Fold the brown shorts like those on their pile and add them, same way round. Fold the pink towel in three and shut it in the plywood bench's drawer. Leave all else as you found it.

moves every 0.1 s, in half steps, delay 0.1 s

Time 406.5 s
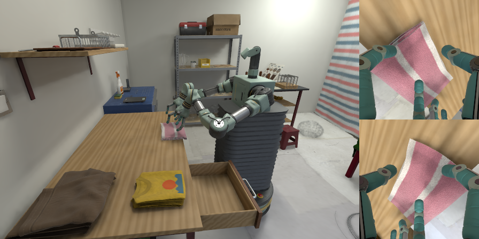C523 R491622564448585489585553505080t500452647i542524646m459524647e538604631 L495622520447585501415448490080t500548647i541476647m459476647e556602463

R555504502501494521500 L554504517496506521500e519530490
R558510501501494521500 L556508518496506521500e519534494
R558514501501492523500 L556512518495508522500e522542496
R558516501502492526500 L557516516494508524500e524544497
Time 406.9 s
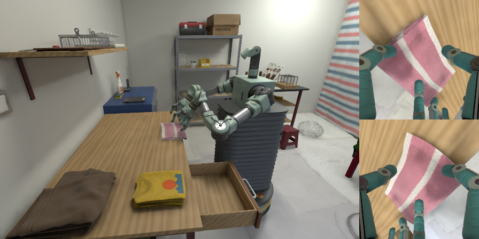C523 R499623564439579487578562508080t500452647i542524646m459524647e541608634 L503623523438579501421439493080t500548647i541476647m459476647e559606462

R558520501501492528500 L557520516493508526500e529552497
R557524503500492530500 L555524515492508528500
R555528504500492530500 L553528514494508529500
R552536505499494529500t500499500m499501500 L550534513496506529500m499500500
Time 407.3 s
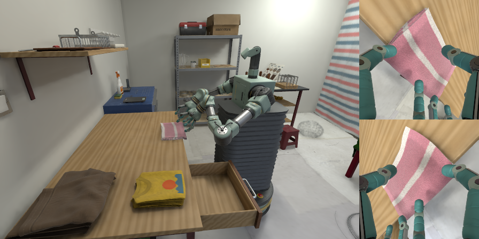C523 R507627564429569485568573512080t500452647i542524646m459524647e545616637 L511626525428569501431428499080t500548647i541476647m459476647e564614461

R547546504496496529500 L547546509498504530500
R543556504494498529500 L545556505499502531500t500501500
R537564503494500529500 L537564503500500530500m499499500
R528566503494500529500 L529566501500500530500
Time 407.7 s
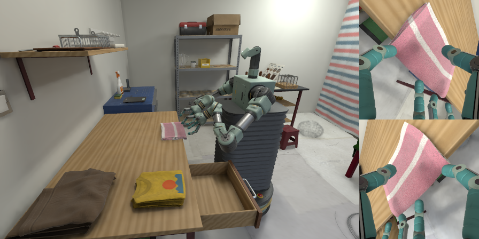C523 R514634565420557482555582512081t500451647i542524646m458524647e553625640 L517633526418557502443418501080t500549647i541476647m458476647e573625460

R515566501493500530500 L513566500500500530500
R499564502493500530500 L501564498500500530500
R487554500494498529500 L488554498500502530500
R478542500495498527500 L480542499499502527500
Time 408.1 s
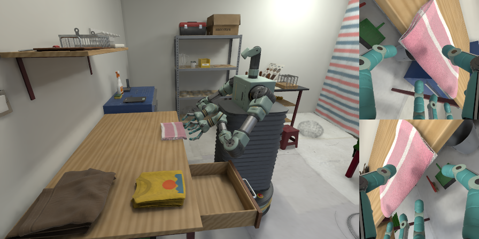C523 R515644565412543481542590509081t500451647i542524646m458524647e558629645 L519644526410544502456410501081t500549647i541476647m458475647e579629456

R471526499 L472526497501502521500
R468512497 L468512497
R462504496 L462504496
R459500497 L459498497
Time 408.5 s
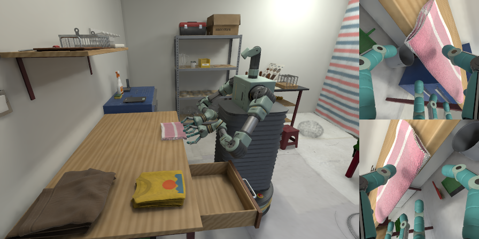C523 R511649564408534480533594507081t500451647i542524646m458524647e557627646 L515648526406534503466406501081t500549647i541476647m458475647e579628455

R470498498 L468498497
hold
hold
hold
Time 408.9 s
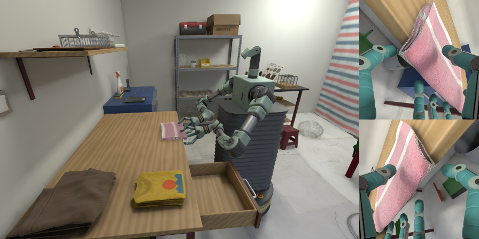C523 R506649564408534480533594507081t500451647i542524646m458524647e555626646 L510648525406534503466406501081t500549647i541476647m458475647e578626455

hold
R502488501i499500500 L503488499i499500500
R504482502t500505500i494497500m506496500 L504480500t500495499i494503499m506504499
R504474500t500503500i497498500m503498500 L504474500t500497500i497502500m503502500
R504474500t500504500i496497500m505497500 L506474501t500495500i496503500m504503500
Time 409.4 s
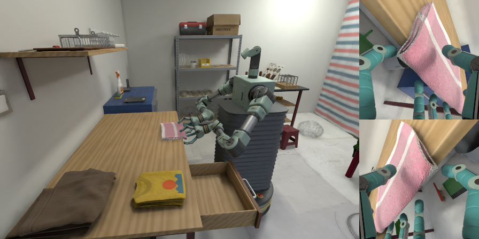C523 R506647564408534480533594508075t500454647i539523646m461523647e555625646 L510647525406534503466406501075t500546646i539477646m461477646e577626455

R504472500t500510499i488493498m512493498 L504476502t500495500i497502500m503502500
R502474501t500505500i496497500m504497500 L502476501t500498500
R500474500t500504500i497497500m502499500 L500476500t500492499i490506498m511506498
R498478499t500504500i497498500m505497500 L498476499t500495500i496502500m504502500
